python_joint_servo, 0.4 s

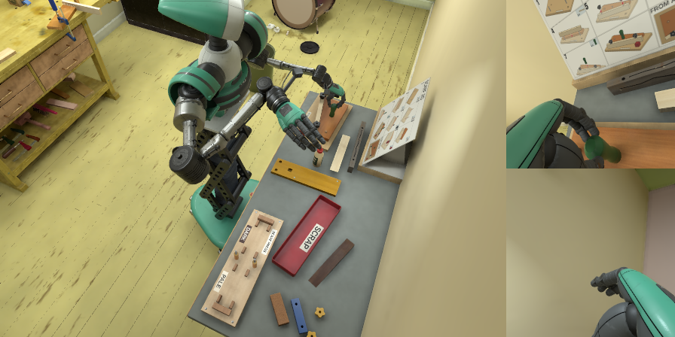R joints 83 66 -56 133 -163 103 -79, 480 -298 610, 81 -14 -57, 32 -71 63, 96, tips 15 -12 123, 21 106 124, 4 106 125, -13 107 122, -28 104 102. L joints -11 34 5 113 11 -71 40, 415 396 116, 0 1 -100, -86 -50 0, 25, tips 14 -28 124, 24 -67 125, 6 -68 125, -10 -43 56, -22 -41 51. Torso joints 453. Base. Camera 593 -984 1375, -25 54 -81, 91 42 0
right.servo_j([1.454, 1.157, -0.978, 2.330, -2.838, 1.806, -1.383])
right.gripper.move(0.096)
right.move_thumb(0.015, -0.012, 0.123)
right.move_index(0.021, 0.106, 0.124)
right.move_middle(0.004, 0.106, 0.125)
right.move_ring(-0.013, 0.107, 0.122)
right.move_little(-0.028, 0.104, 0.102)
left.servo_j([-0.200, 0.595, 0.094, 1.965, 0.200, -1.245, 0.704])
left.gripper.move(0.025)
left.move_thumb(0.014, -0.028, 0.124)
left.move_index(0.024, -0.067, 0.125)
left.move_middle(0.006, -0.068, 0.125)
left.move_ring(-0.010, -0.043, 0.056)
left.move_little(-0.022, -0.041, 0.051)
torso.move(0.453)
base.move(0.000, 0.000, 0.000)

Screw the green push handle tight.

right.servo_j([1.455, 1.155, -0.979, 2.329, -2.840, 1.807, -1.383])
left.servo_j([-0.244, 0.675, 0.117, 1.949, 0.376, -1.122, 0.525])
left.gripper.move(0.010)
left.move_thumb(0.018, -0.060, 0.111)
left.move_index(0.021, -0.051, 0.119)
left.move_middle(0.005, -0.051, 0.118)
left.move_ring(-0.010, -0.044, 0.055)
left.move_little(-0.021, -0.041, 0.052)
